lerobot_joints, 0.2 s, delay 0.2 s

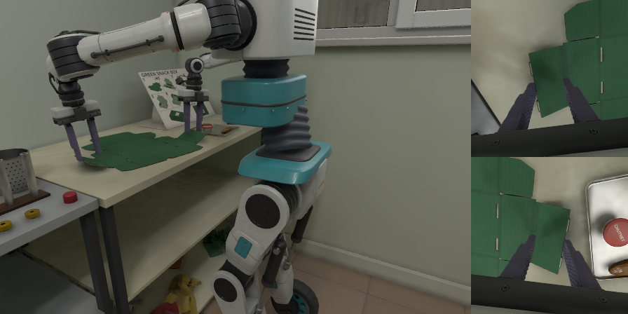R joints 78 44 -96 102 80 -73 74, 452 -175 825, 3 9 -100, -24 -97 -9, 51. L joints 75 36 -86 68 86 -80 17, 559 248 825, -2 -9 -100, -24 -97 9, 51. Torso joints 374. Base. Camera -336 837 1143, 47 -82 -33, -87 -50 -1
{"right_j1.pos": 78.2, "right_j2.pos": 43.9, "right_j3.pos": -95.9, "right_j4.pos": 102.1, "right_j5.pos": 79.9, "right_j6.pos": -73.0, "right_j7.pos": 73.6, "right_grip.pos": 40, "left_j1.pos": 75.0, "left_j2.pos": 36.4, "left_j3.pos": -85.8, "left_j4.pos": 67.7, "left_j5.pos": 85.8, "left_j6.pos": -79.5, "left_j7.pos": 16.6, "left_grip.pos": 39, "t1.pos": 373.7, "forward.pos": 0.0, "left.pos": 0.0, "turn_left.pos": 0.0}

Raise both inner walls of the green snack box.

{"right_j1.pos": 74.2, "right_j2.pos": 50.0, "right_j3.pos": -96.4, "right_j4.pos": 102.2, "right_j5.pos": 81.7, "right_j6.pos": -61.5, "right_j7.pos": 66.6, "right_grip.pos": 39, "left_j1.pos": 70.6, "left_j2.pos": 36.6, "left_j3.pos": -82.1, "left_j4.pos": 59.5, "left_j5.pos": 92.4, "left_j6.pos": -77.0, "left_j7.pos": 6.0, "left_grip.pos": 39, "t1.pos": 373.4, "forward.pos": 0.0, "left.pos": -0.1, "turn_left.pos": 0.0}
